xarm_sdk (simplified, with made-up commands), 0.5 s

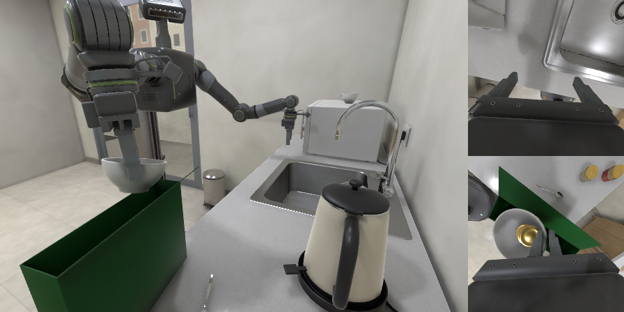R 455 -733 1204, 9 -1 -100, 65 -76 6, 11. L 641 234 1024, 0 0 -100, 0 -100 0, 110. Camera 712 -1007 1342, -28 90 -32, 95 30 -1
right.set_servo_cartesian([455.1, -732.6, 1204.4, 176.3, -3.8, 40.5])
right.set_gripper_position(81)
left.set_servo_cartesian([641.4, 233.8, 1023.6, -179.9, 0.1, 0.0])
left.set_gripper_position(850)

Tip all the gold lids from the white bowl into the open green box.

right.set_servo_cartesian([453.8, -727.1, 1201.5, 162.8, 7.8, 40.1])
right.set_gripper_position(59)
left.set_servo_cartesian([641.0, 234.0, 1023.8, -179.9, 0.1, 0.0])
